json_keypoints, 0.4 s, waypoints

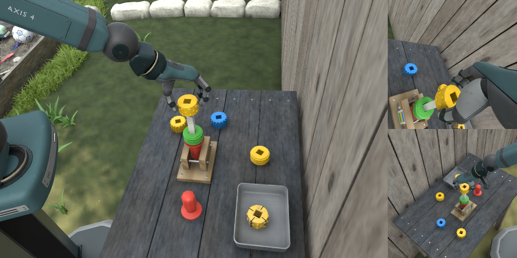R 531 26 1020, 1 -8 -100, 99 14 0, 49, tips 15 15 124, 21 78 125, 4 79 125. Camera 481 -560 1533, 7 69 -72, 97 -22 -12
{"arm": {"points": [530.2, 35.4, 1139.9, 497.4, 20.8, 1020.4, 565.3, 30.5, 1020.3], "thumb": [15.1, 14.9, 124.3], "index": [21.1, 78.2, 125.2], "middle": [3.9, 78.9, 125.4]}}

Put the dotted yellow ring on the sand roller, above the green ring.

{"arm": {"points": [529.4, 34.4, 1113.2, 504.8, 20.6, 993.5, 557.9, 28.5, 993.7], "thumb": [16.1, 31.9, 122.3], "index": [20.1, 67.2, 124.2], "middle": [4.9, 71.7, 123.5]}}
